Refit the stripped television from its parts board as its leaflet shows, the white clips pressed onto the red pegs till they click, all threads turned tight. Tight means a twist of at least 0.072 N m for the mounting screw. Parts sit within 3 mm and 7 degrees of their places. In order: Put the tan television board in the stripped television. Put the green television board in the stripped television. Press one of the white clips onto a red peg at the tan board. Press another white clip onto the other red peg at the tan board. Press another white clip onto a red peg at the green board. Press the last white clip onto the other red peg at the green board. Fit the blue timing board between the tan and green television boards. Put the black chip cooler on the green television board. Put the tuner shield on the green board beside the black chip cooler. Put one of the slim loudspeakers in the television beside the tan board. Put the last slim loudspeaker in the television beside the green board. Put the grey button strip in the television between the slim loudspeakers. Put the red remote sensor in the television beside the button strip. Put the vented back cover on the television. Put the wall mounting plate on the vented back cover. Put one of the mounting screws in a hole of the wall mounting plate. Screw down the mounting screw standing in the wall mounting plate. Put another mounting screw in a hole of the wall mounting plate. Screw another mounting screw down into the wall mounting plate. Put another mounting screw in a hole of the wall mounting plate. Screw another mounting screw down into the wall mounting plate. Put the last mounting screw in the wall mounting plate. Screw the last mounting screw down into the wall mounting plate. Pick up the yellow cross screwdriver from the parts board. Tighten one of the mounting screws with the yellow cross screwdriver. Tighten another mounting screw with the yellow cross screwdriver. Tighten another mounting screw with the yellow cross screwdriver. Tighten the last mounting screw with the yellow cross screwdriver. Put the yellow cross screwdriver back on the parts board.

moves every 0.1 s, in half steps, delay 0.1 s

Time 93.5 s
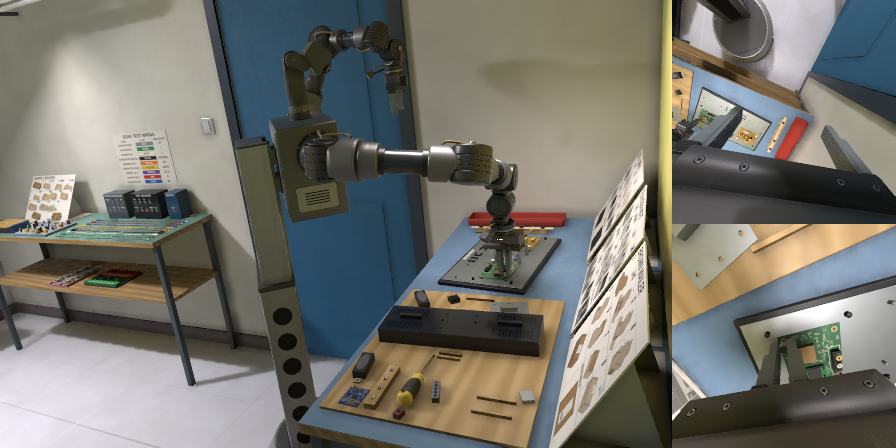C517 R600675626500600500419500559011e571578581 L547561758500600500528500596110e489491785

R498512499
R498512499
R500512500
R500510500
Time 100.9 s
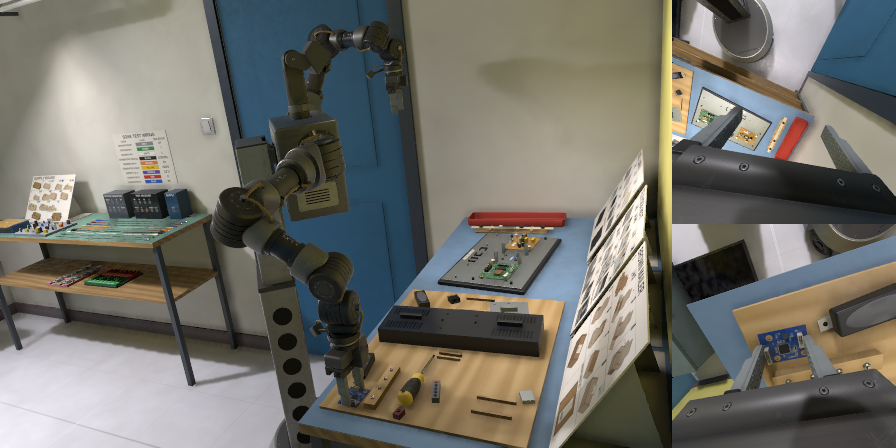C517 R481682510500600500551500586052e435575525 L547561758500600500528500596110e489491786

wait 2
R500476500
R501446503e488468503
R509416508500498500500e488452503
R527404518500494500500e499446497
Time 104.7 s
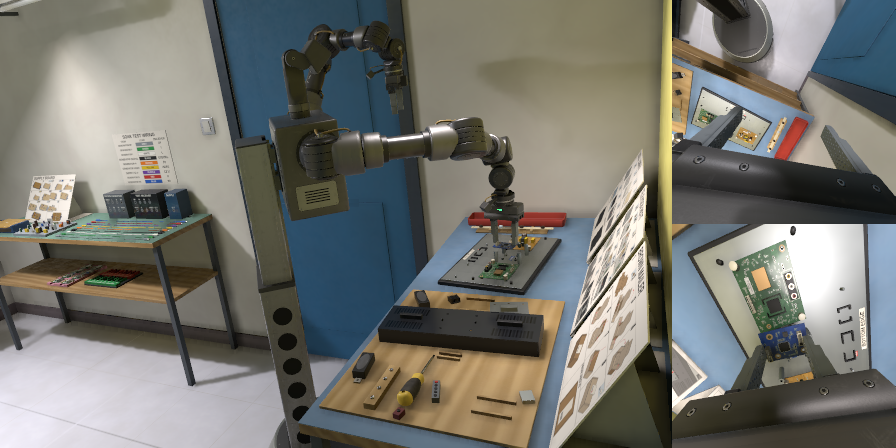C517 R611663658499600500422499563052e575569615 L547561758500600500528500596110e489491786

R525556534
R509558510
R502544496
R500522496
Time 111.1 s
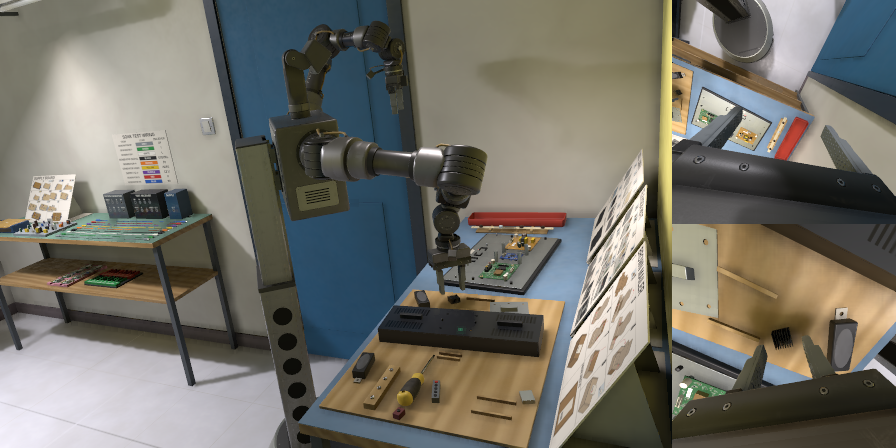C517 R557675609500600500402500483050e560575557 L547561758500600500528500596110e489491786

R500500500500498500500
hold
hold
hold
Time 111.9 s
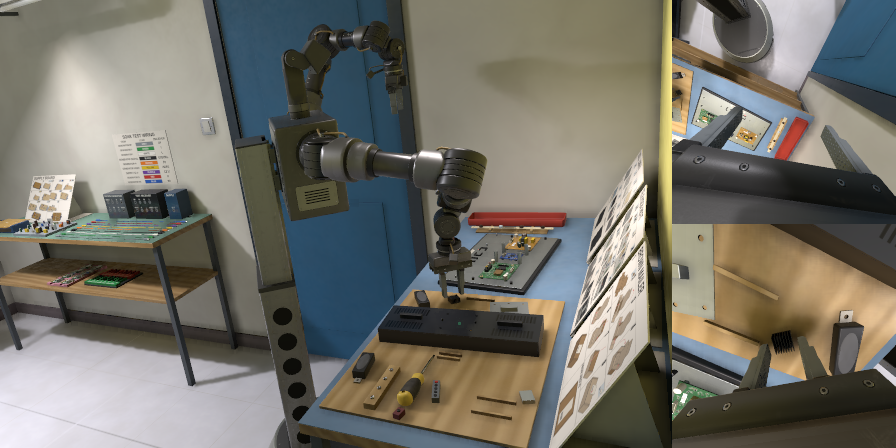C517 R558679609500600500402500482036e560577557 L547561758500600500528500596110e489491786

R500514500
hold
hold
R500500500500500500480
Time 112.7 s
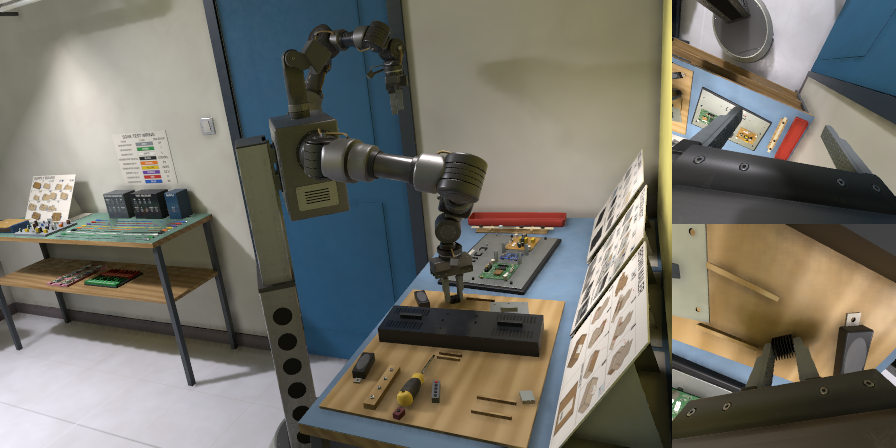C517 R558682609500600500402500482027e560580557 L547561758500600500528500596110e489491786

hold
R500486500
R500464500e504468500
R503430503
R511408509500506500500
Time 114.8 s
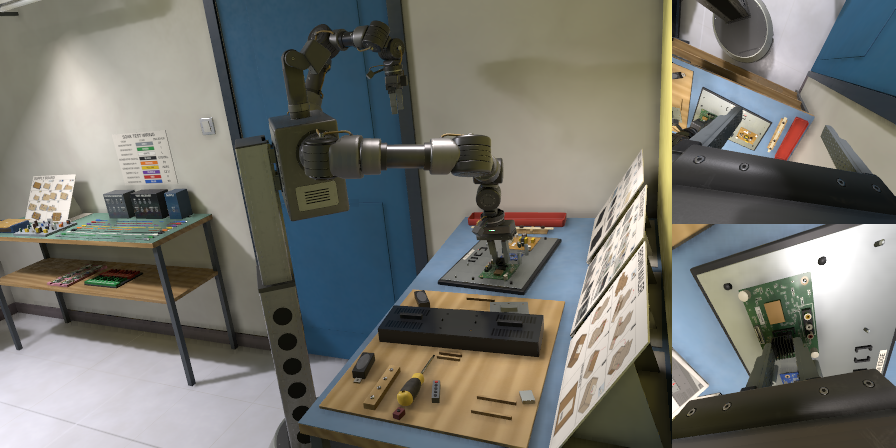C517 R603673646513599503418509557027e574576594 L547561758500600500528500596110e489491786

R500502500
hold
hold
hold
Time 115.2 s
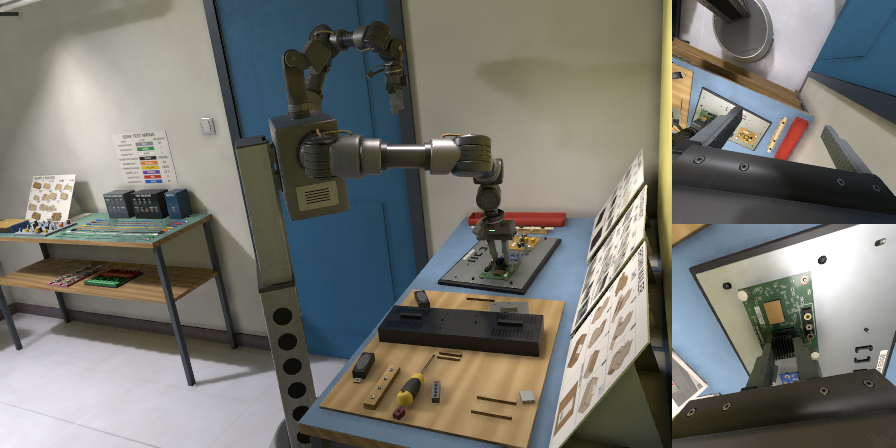C517 R603673646513599503418509556027e574576594 L547561758500600500528500596110e489491786

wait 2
R498504499
R499508497
R499512497
R498510499
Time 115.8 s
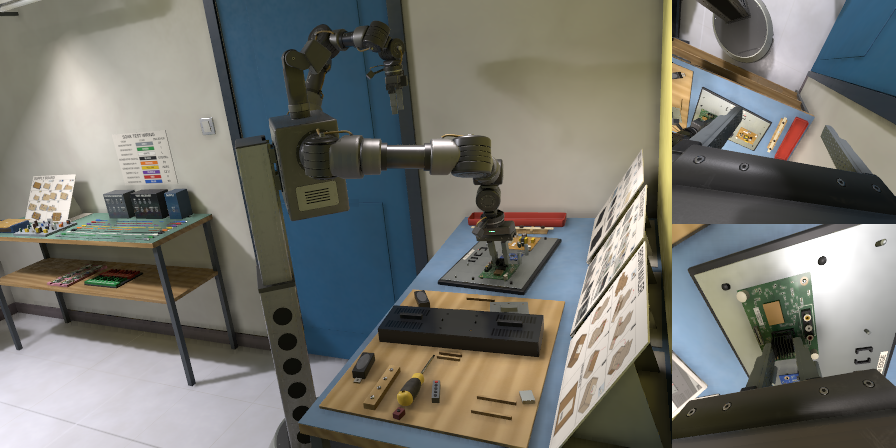C517 R603674646513599503418509556027e574577594 L547561758500600500528500596110e489491786

R497506501
R496502498
R494500498
R494500498499500502500
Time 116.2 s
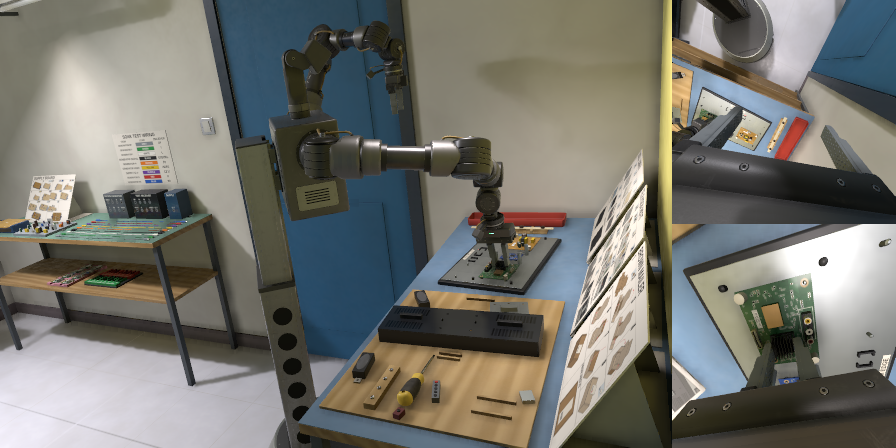C517 R603676646513599503418509556027e574578594 L547561758500600500528500596110e489491786

R496500498497500507500
R496502498496500514500
R498504499496500516500
R498504499496500516500
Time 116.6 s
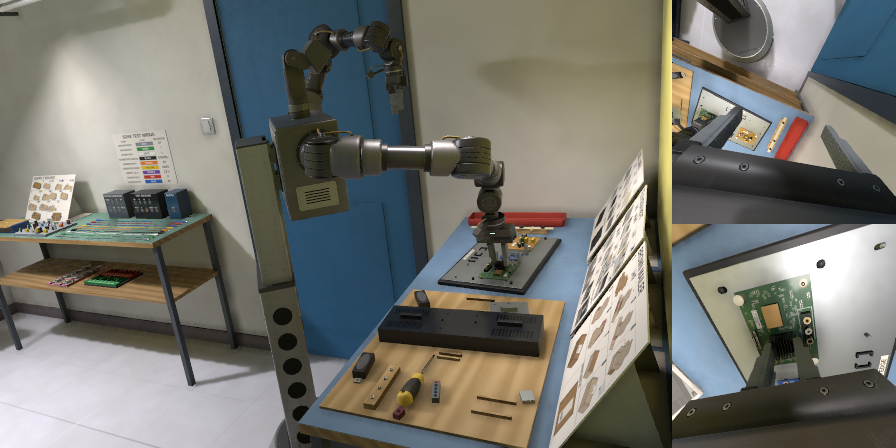C517 R602676646509600502418506556027e574578596 L547561758500600500528500596110e489491786

R498504499497500512500
hold
R501502498
R501502498499502502500
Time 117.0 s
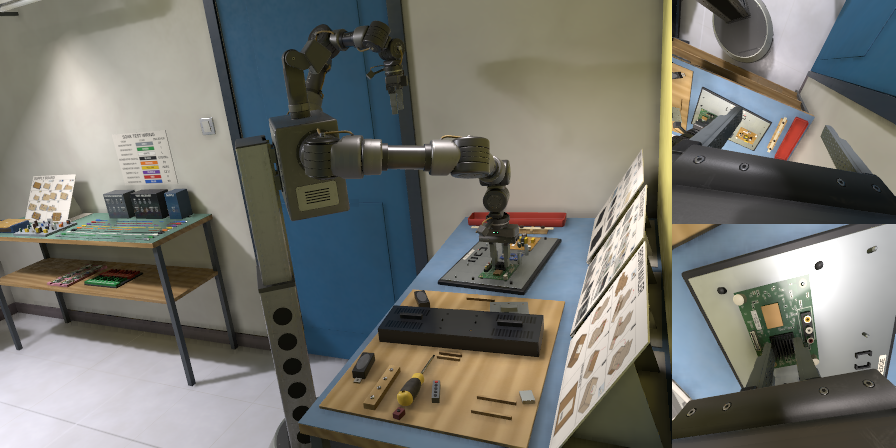C517 R602677646501600500417501556027e574578600 L547561758500600500528500596110e489491786

hold
hold
R500500500500500500510
R500500500500500500509
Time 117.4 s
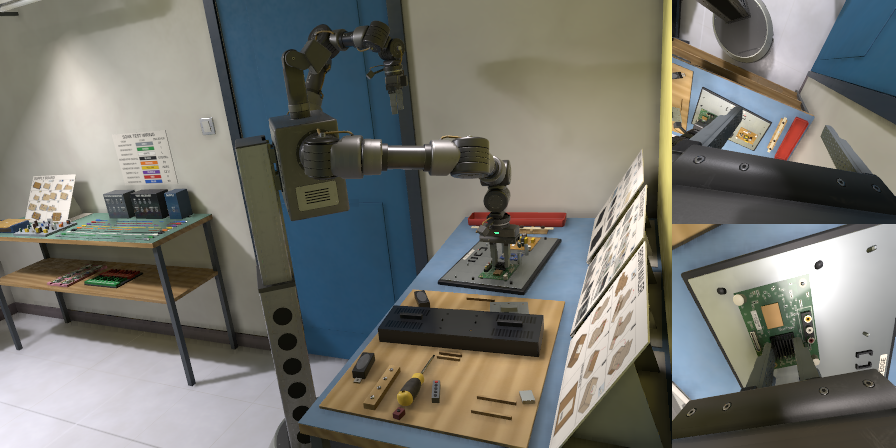C517 R603677646500600500418500557027e574578600 L547561758500600500528500596110e489491786

hold
R500500500
hold
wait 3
R500480500e503480499
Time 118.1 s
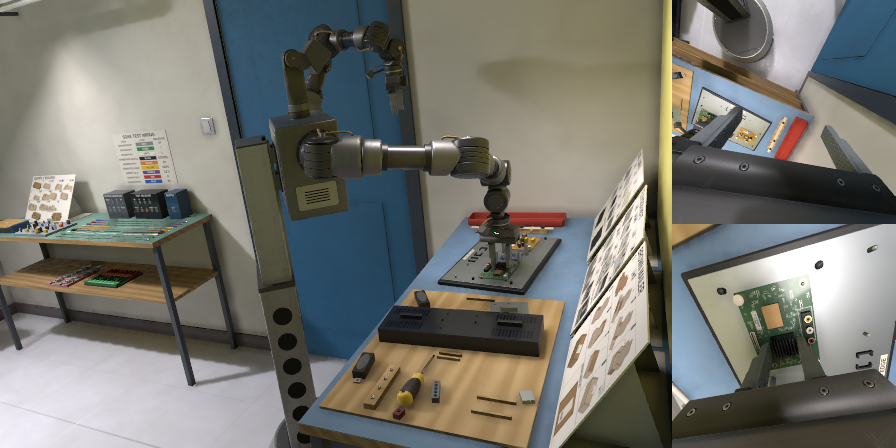C517 R603677646500600500418500557036e574579600 L547561758500600500528500596110e489491786

R500458496
R496434474500498500500
R488426447500494500500
R483446412500492500500
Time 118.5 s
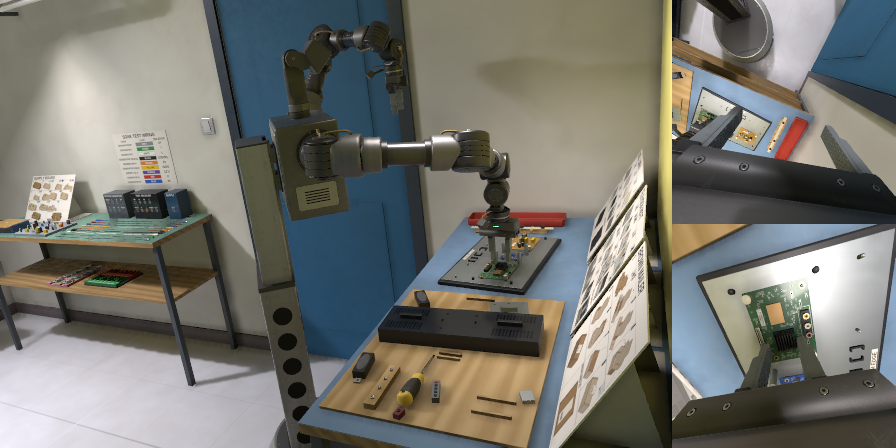C517 R602669644500600500417500556036e575573597 L547561758500600500528500596110e489491786

R477476386500490500500
R474496372501488503500e469484385
R475500370501488503500e461484388
R474500372500488500500
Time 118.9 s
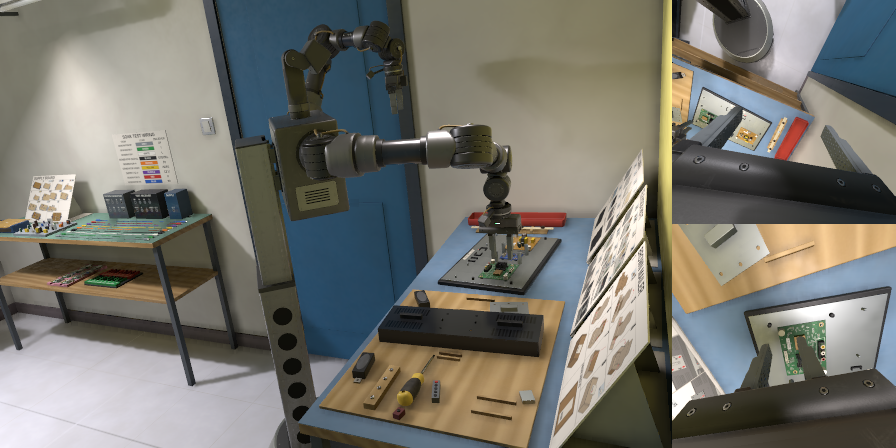C517 R598662623500600500414500550036e570567576 L547561758500600500528500596110e489491786

R473500374498488499500
R474500372500488500500
R475500374500490500500
R474500372499490502500e436490416
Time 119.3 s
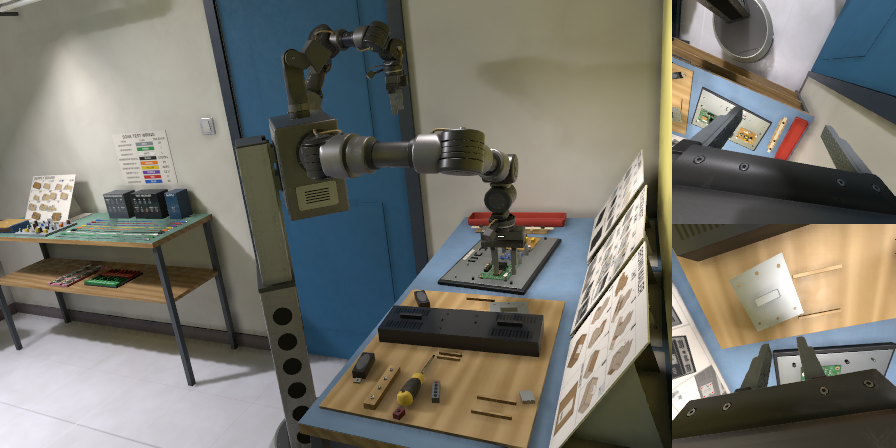C517 R592662597500600500410500543036e559565554 L547561758500600500528500596110e489491786

R475500374499488502500
R476500372500488500500
R476500372500490500500
R473500374498490499500
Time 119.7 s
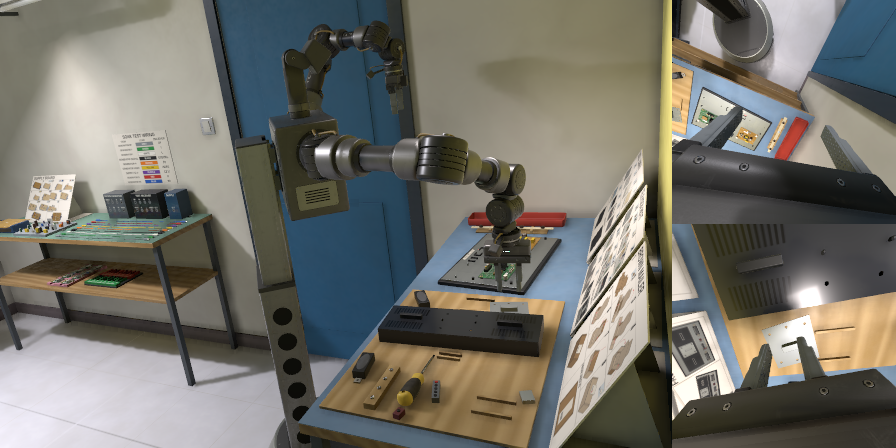C517 R588662573500600500407500536036e544564537 L547561758500600500528500596110e489491786

R473500374498488499500
R474500372498488499500
R478498373500488500500e446496468
R477500375500488500500e454498474
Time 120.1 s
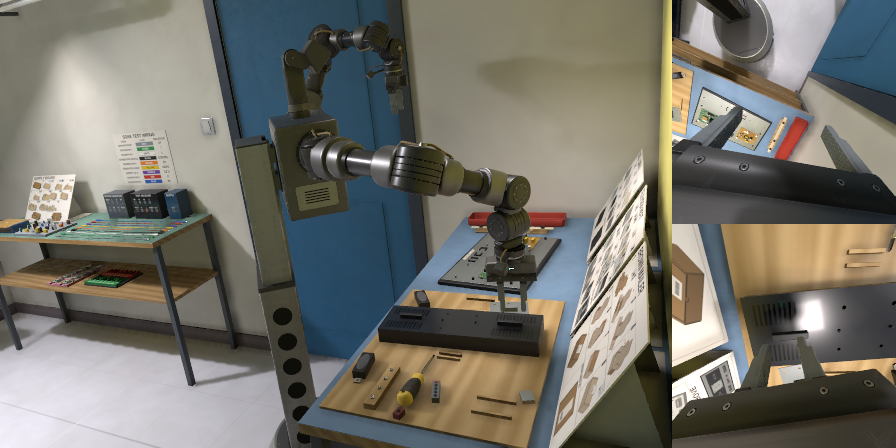C517 R581662544500600500404500527036e530565527 L547561758500600500528500596110e489491786

R476500377498490499500e459510478
R473500374497490501500
R473500374497488501500
R475504374500488500500
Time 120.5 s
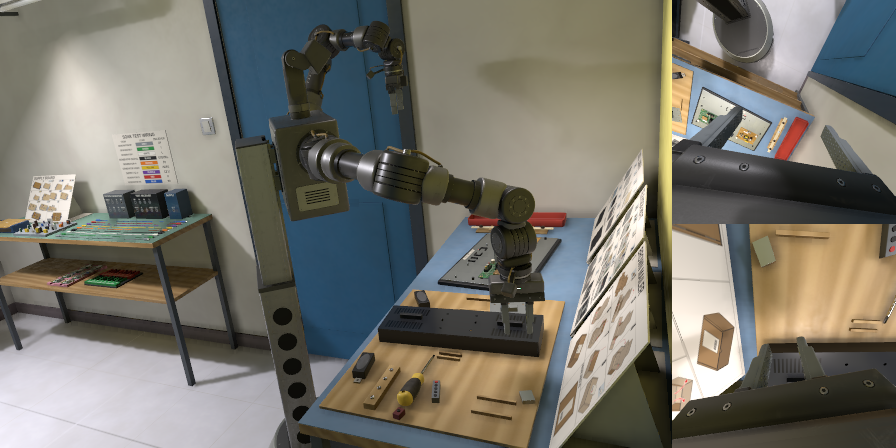C517 R576662518500600500402500520036e522566522 L547561758500600500528500596110e489491786

R478512382500490500500
R484534411498492499500
R490558441498494499500
R495564472
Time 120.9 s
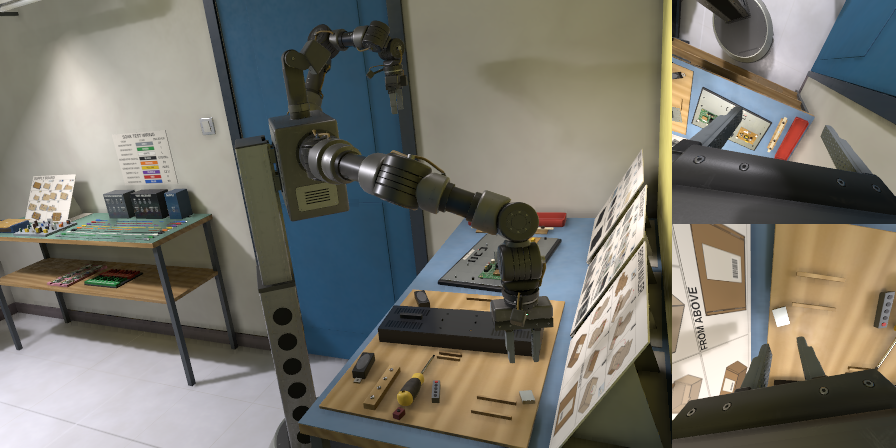C517 R571665494500600501401500513036e523569523 L547561758500600500528500596110e489491786

R499552491
R500532500
R501512503498500499500
R501502503
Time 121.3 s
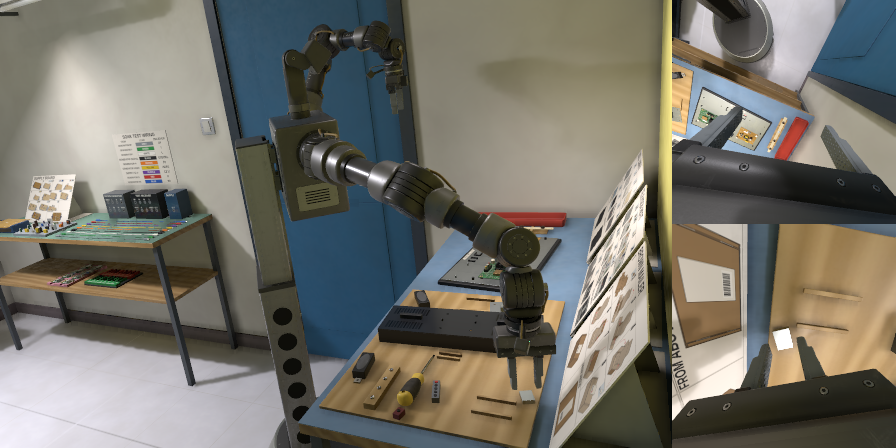C517 R570676490500600500401500511036e528576526 L547561758500600500528500596110e489491786

hold
R500500500
hold
hold
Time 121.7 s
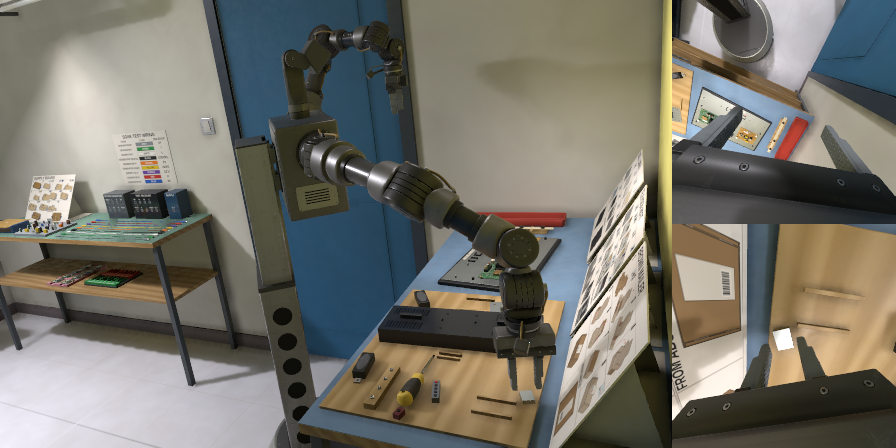C517 R571676491500600500401500511036e528576526 L547561758500600500528500596110e489491786

hold
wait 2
R500488500500500500503
R501478503500500500510
R499478506
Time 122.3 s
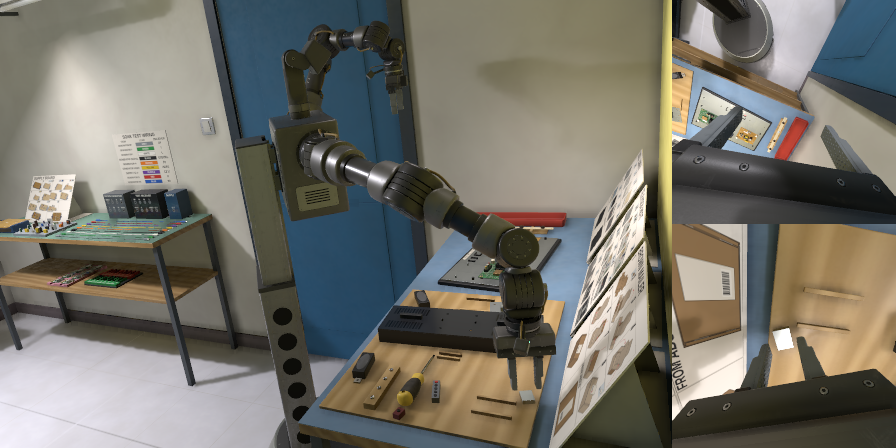C517 R571676490500600500401500511036e527575526 L547561758500600500528500596110e489491786

R502484512500498500504
R501492509
hold
R500500500
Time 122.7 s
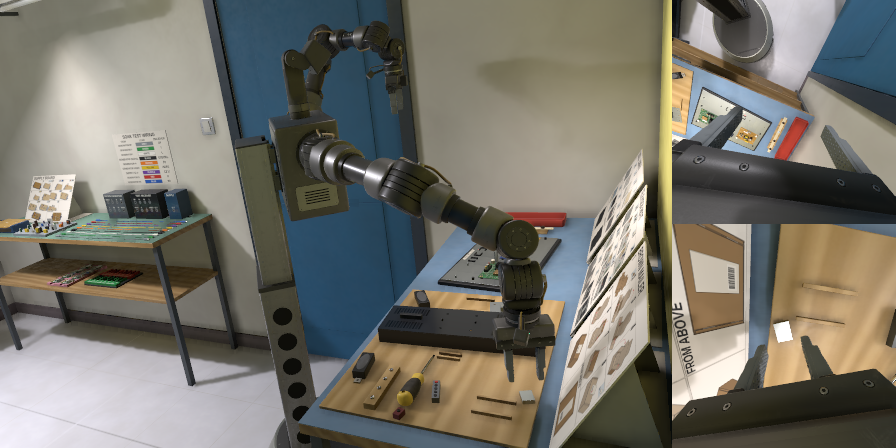C517 R571672492500600500401500510047e526573524 L547561758500600500528500596110e489491786

hold
hold
hold
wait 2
R499514502500500500495
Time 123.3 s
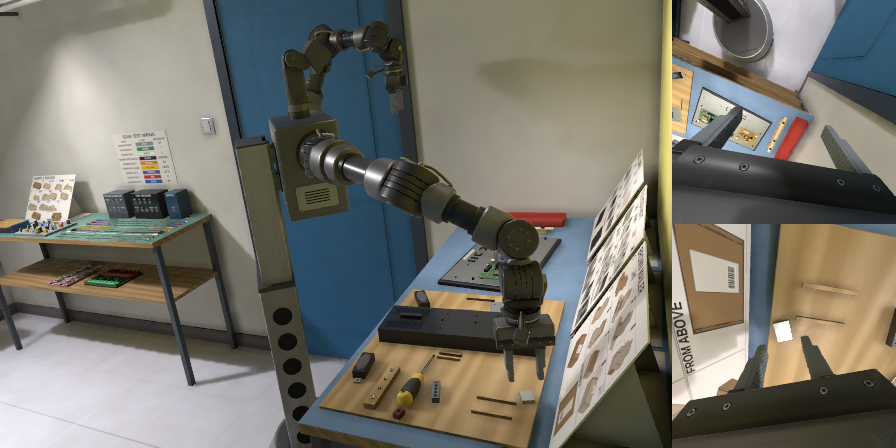C517 R571672492500600500401500510047e526573524 L547561758500600500528500596110e489491786

R497530501500500500488
R498538499
R500538500500500500495
R500534500
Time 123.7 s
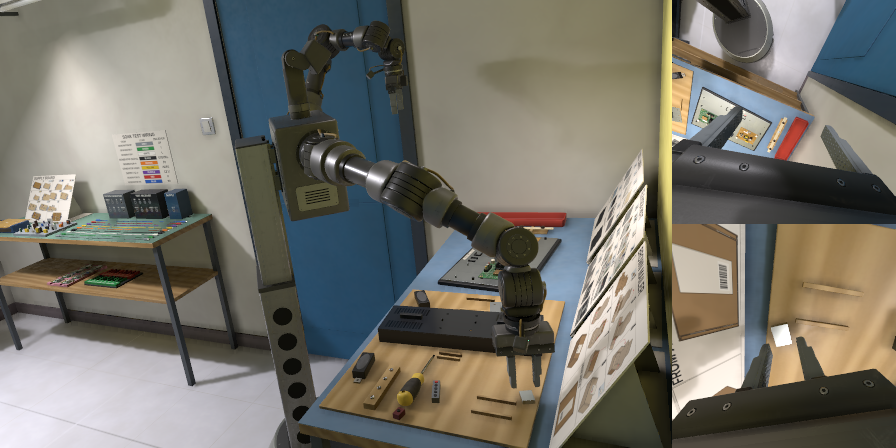C517 R571677492500600500401500510035e527576526 L547561758500600500528500596110e489491786

R499526502
hold
R500504500
R500500500
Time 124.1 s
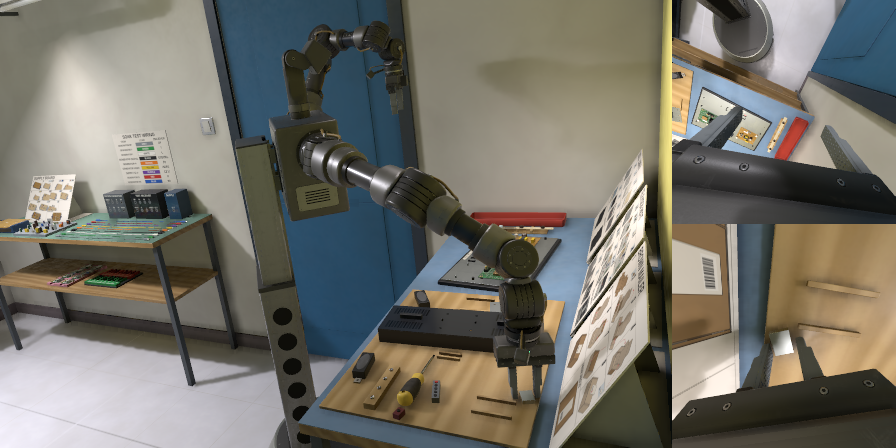C517 R571683492500600500401500510033e529579527 L547561758500600500528500596110e489491786

R500500500500500500479
hold
hold
hold
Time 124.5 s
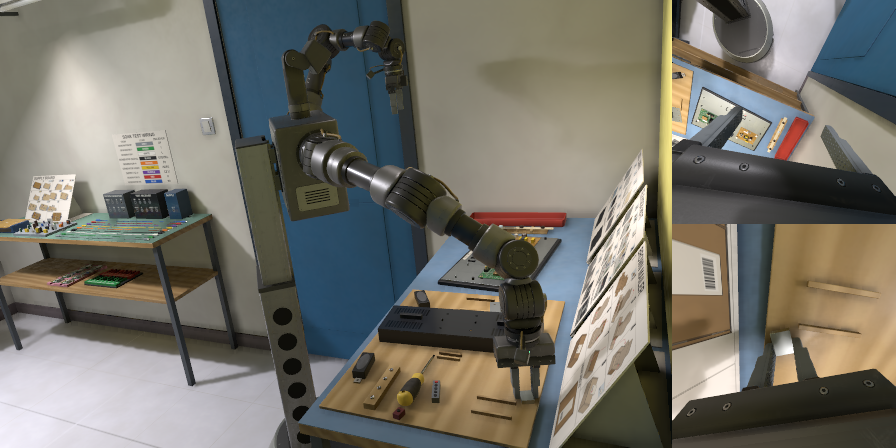C517 R571683492500600500401500510025e529579527 L547561758500600500528500596110e489491786

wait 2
R500482500
R501460503
R501424509500496500500
R501402522500488500500
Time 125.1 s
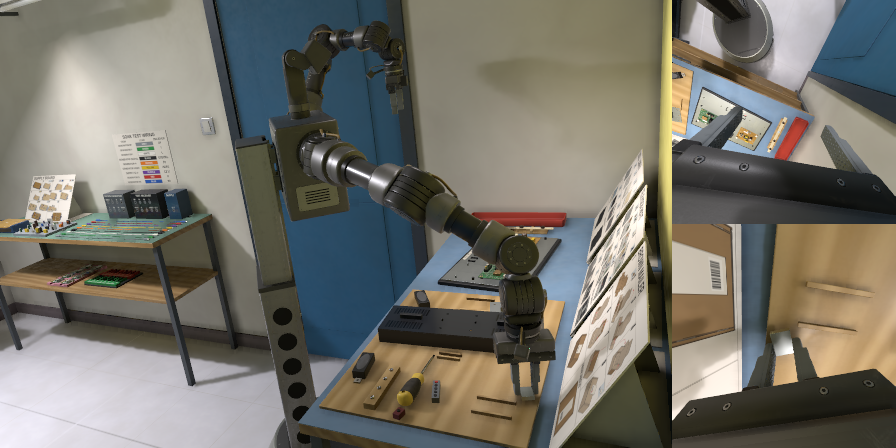C517 R571679492500600500401500510024e528577526 L547561758500600500528500596110e489491786

R507418560501468498500
R515452602501446498500
R522478627501432498500
R524492634499428497500
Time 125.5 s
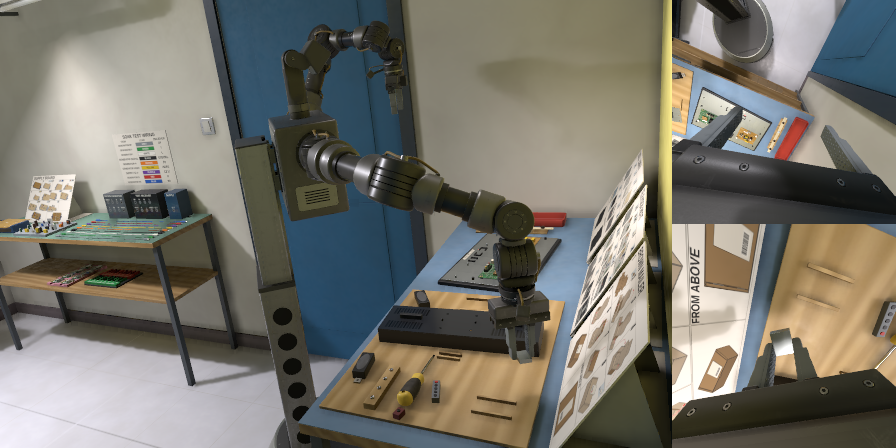C517 R572664504502600500401502489024e519568521 L547561758500600500528500596110e489491786

R523500636499428497500
R522500638499428497500e529490514
R520500637499428497500e543488521
R521500635499428497500
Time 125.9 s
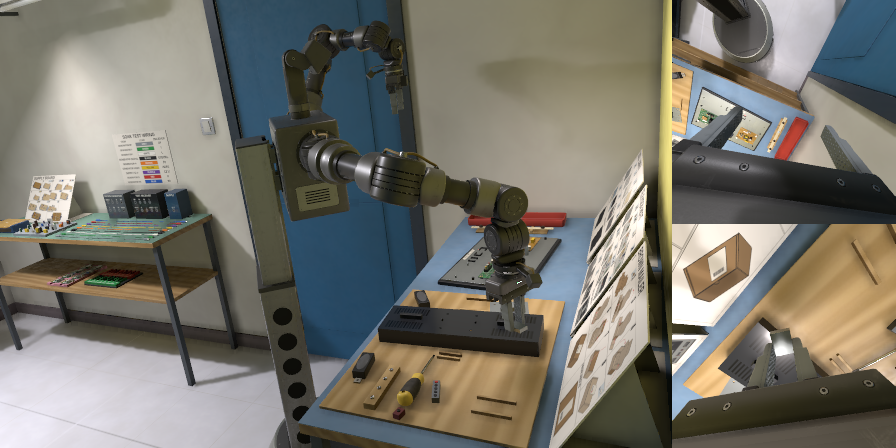C517 R578663531504600499419503442024e521566522 L547561758500600500528500596110e489491786

R523500636499428497500
R522500633497430497500
R522500633497430497500
R522500633497430497500e579490564
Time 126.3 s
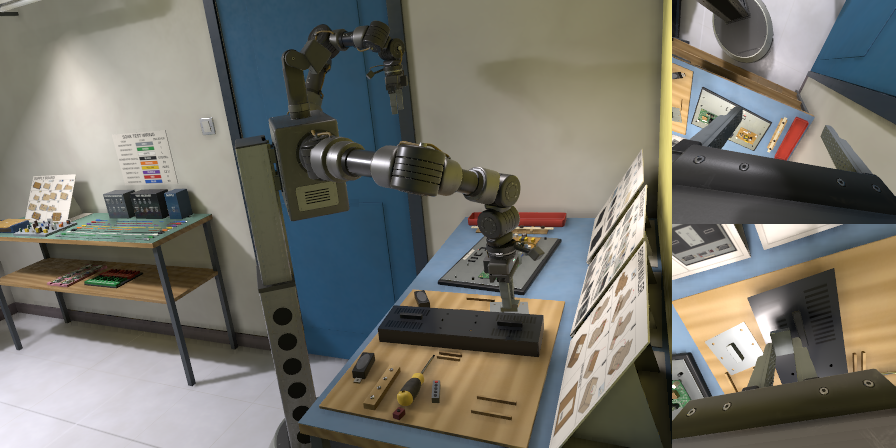C517 R582663558506600500458502409024e534565529 L547561758500600500528500596110e489491786

R522500633497430497500e581490571
R522498633495430496500e582492583
R522500633495430496500e580494593
R521500635495430496500
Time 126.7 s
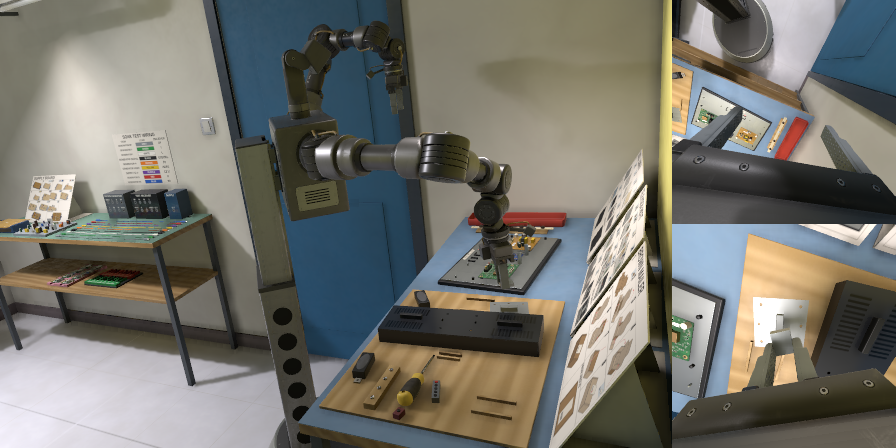C517 R587663586508600500507499400024e550563543 L547561758500600500528500596110e489491786

R521500630493430495500
R522498633493430495500
R521502630493432497500
R519510623493434497500
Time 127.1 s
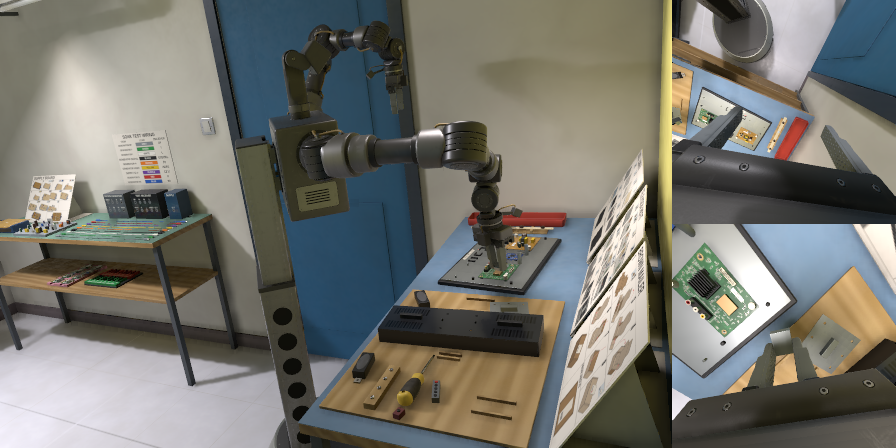C517 R591663610511599500550495413024e565562564 L547561758500600500528500596110e489491786

R517534594494450498500
R510556559497468497500e518532564
R504554526
R502532505501496498500
